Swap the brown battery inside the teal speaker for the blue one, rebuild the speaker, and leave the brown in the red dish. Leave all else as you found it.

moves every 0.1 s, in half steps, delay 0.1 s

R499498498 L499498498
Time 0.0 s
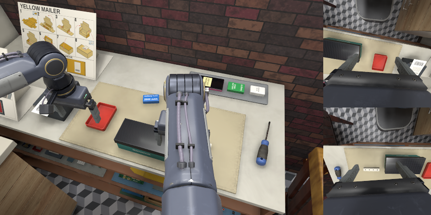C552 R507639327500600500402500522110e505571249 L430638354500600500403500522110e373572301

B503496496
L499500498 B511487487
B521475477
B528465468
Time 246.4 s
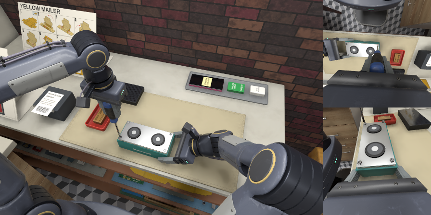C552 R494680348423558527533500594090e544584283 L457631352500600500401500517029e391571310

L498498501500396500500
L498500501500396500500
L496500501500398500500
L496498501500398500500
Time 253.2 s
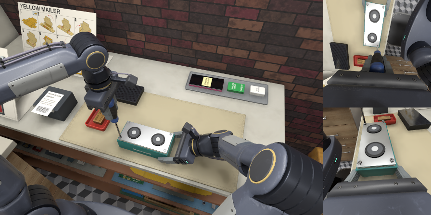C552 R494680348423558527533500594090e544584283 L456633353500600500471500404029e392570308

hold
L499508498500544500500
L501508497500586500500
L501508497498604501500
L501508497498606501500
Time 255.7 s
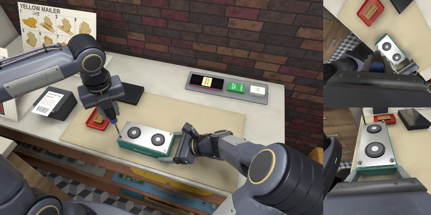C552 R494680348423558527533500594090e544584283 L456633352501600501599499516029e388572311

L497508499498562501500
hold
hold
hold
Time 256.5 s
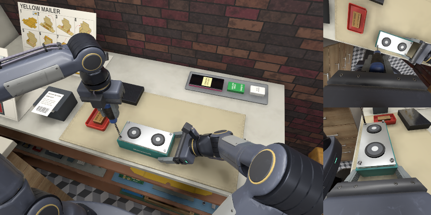C552 R494680348423558527533500594090e544584283 L456633352501600500599499489029e388572312

L499472503501480502500
L502486506500470500500
L503494508500464500500
L502498506500462500500
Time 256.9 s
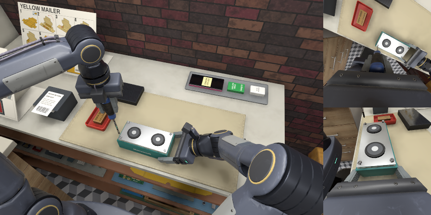C552 R494680348423558527533500594090e544584283 L456628353500600499600500510029e389572313

L502498506500464500500
L503498508500464500500
L503498508500464500500
L502498506500464500500
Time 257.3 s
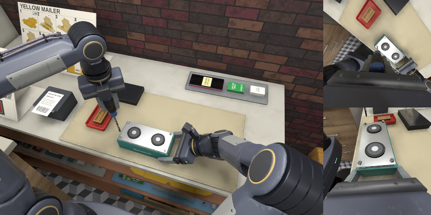C552 R494680348423558527533500594090e544584283 L457628355500600499594501534029e390572314

L500498507502464499500
L500498507502464499500
L502498506500464500500
L502498506500462500500
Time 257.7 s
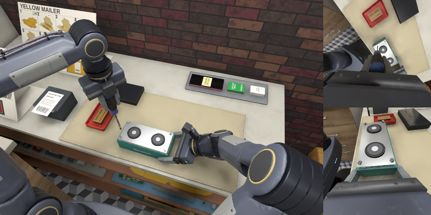C552 R494680348423558527533500594090e544584283 L457628357500600500581500559029e391573315

L502498506500464500500
L502498506500464500500
L503498508500464500500
L503498508500462500500
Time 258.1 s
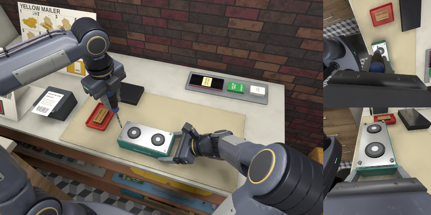C552 R494680348423558527533500594090e544584283 L458627359500600500558500581029e393573316

L502498506500464500500
L502498506500464500500
L502498506500464500500
L500498507500464500500
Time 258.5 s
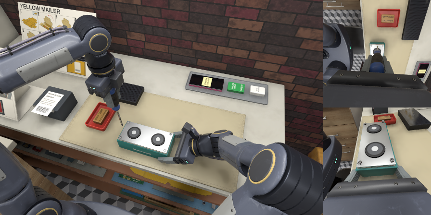C552 R494680348423558527533500594090e544584283 L458627361500600499536501593029e394573317

L500498507500464500500
L502498506500468500500
L501498502500482500500
hold
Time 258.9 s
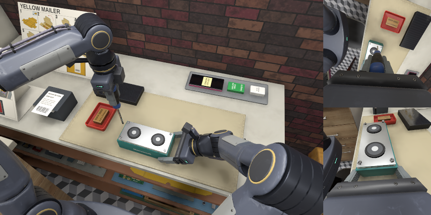C552 R494680348423558527533500594090e544584283 L459627363500600499509501600029e395573318

hold
hold
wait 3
L502502503500488500500
L506504508501476502500
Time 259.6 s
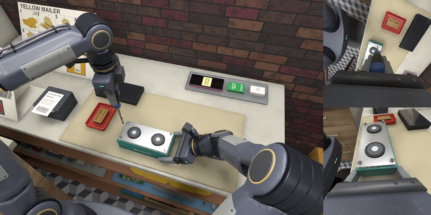C552 R494680348423558527533500594090e544584283 L459627363500600499508501600029e395573318

L508506512503470501500
L510506510502466499500
L510506510500466500500
L508506512500468500500
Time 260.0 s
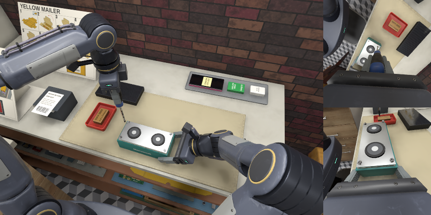C552 R494680348423558527533500594090e544584283 L461629366500600500483500599029e398573320

L506508508500474500500
L503510505502482499500
L501514502e498504511
L499514498500498500500e497504509
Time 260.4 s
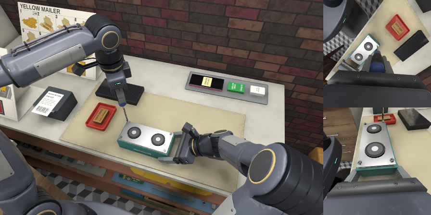C552 R494680348423558527533500594090e544584283 L462631368500600500466500594029e399574322

L499510498
L499508498
hold
hold
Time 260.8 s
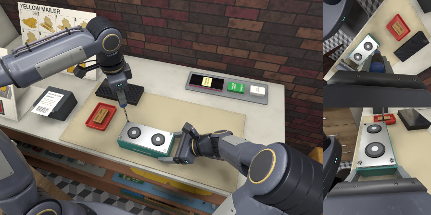C552 R494680348423558527533500594090e544584283 L463632368500600500466500594029e399574322

L497508499500540500500
L496506498500580500500
L496506498500592500500
L496506498500594500500
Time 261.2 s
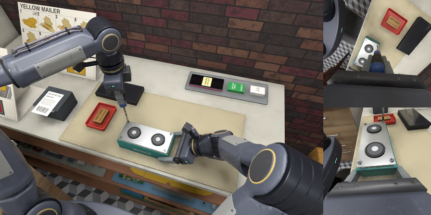C552 R494680348423558527533500594090e544584283 L462632367500600500503500600029e398574323

L497506499500594500500
L497506499500596500500
L497506499500594500500
L497506499500588500500
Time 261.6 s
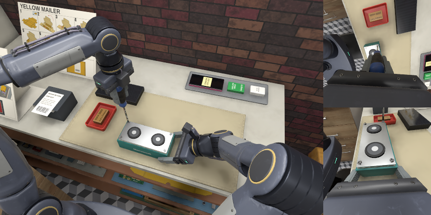C552 R494680348423558527533500594090e544584283 L462632368500600500567500575029e397575324

L497506499500556500500
L497506499500520500500
hold
hold
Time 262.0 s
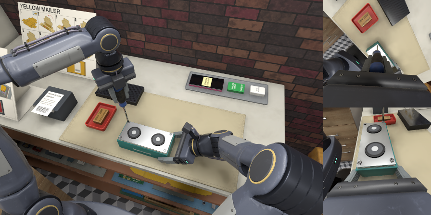C552 R494680348423558527533500594090e544584283 L462632368500600500587500549029e396576326

L499498498
L499492498500494500500
L499490498502458499500
L499492496502418499500
L499496496500400500500
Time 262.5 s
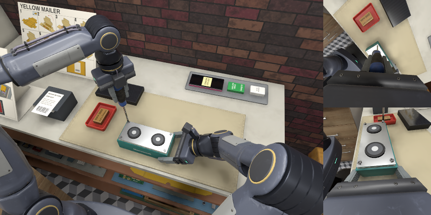C552 R494680348423558527533500594090e544584283 L462631368500600500574500567029e396575324

L501498497500400500500
L502498499500398500500
L502498499500394500500
L500498500500396500500
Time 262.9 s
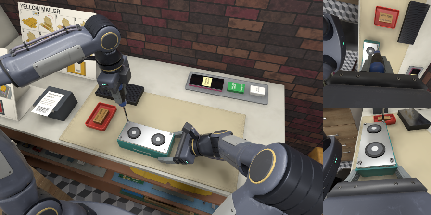C552 R494680348423558527533500594090e544584283 L462631368500600500516500599029e398574322

L499498498500396500500
L500498500500396500500
L500500500500396500500
L500500500500396500500
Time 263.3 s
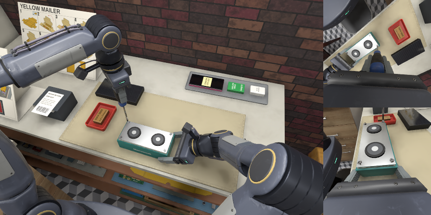C552 R494680348423558527533500594090e544584283 L463631368500600500434500575029e400573320

L500498500500398500500
L498498501502398499500
L497498499502398499500
L497498499500396500500
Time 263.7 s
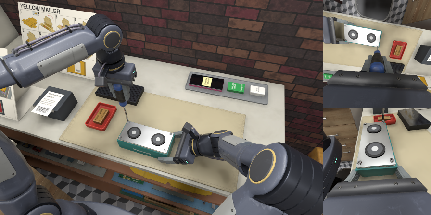C552 R494680348423558527533500594090e544584283 L463631368500600500400500506029e402572319

L497498499500396500500
L497500499500398500500
L497498499500398500500
L499498498500396500500
